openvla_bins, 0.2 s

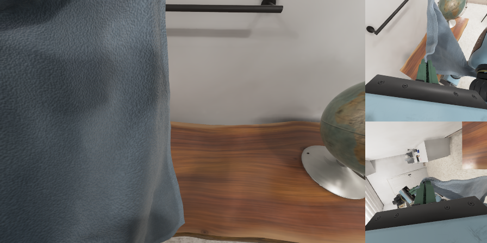R -30 -198 145, -88 22 42, 46 64 61, 3. L -264 -121 98, 60 16 78, 29 87 -41, 3. Camera 1350, 0 -71 -71

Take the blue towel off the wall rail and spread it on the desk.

108 111 163 126 126 128 1 128 131 134 100 120 99 0
